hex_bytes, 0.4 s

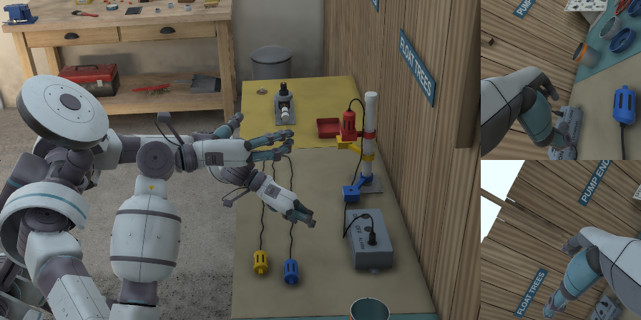R 5 630 1151, 66 -3 75, 76 6 -65, 119, tips 21 -14 152, 30 130 154, 6 130 155. L 114 1056 1338, 59 80 10, -57 33 76, 34, tips 23 -21 138, 23 -96 140, 9 -54 93. Base. Camera 1211, -4 53 85, 100 7 0

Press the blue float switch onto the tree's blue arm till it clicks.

80080080080080080000080080080080080080080080080089A8DE7646ABA1E578B63800800800800800800800800800800800800
